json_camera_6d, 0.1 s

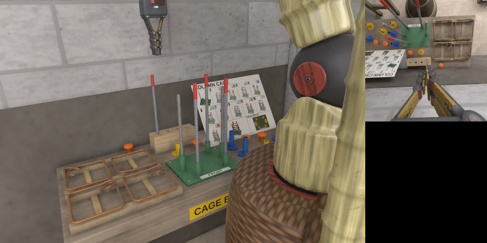R -98 -273 960, 5 94 35, -88 21 -42, 0. Base. Camera 518, -5 -94 -35
{"arm": {"position": [-0.098, -0.273, 0.960], "rotation": [0.467, 0.282, -0.838, -0.883, 0.206, -0.422], "gripper": 0.000}, "base": [0.000, 0.000, 0.000]}

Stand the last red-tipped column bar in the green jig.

{"arm": {"position": [-0.125, -0.254, 1.005], "rotation": [0.467, 0.284, -0.837, -0.883, 0.207, -0.422], "gripper": 0.027}, "base": [0.000, 0.000, 0.000]}
